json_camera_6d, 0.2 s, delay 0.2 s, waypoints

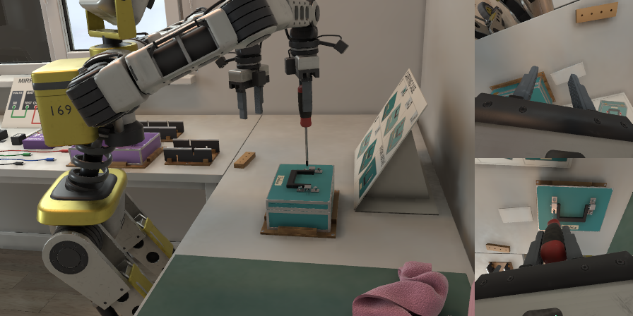R 163 -127 1186, 7 94 34, 4 33 -94, 29. L 38 -125 1356, 6 94 35, 68 -29 67, 52. Base. Camera 552, -6 -94 -34
{"right": {"position": [0.163, -0.127, 1.186], "rotation": [0.996, -0.084, 0.015, 0.042, 0.334, -0.942], "gripper": 0.029}, "left": {"position": [0.038, -0.125, 1.356], "rotation": [-0.729, -0.194, 0.657, 0.682, -0.295, 0.670], "gripper": 0.052}, "base": [0.000, 0.000, 0.000]}

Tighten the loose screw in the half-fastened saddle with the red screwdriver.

{"right": {"position": [0.169, -0.128, 1.184], "rotation": [0.594, -0.308, 0.744, 0.802, 0.146, -0.579], "gripper": 0.000}, "left": {"position": [0.038, -0.125, 1.355], "rotation": [-0.729, -0.194, 0.657, 0.682, -0.295, 0.670], "gripper": 0.052}, "base": [-0.001, 0.000, 0.000]}
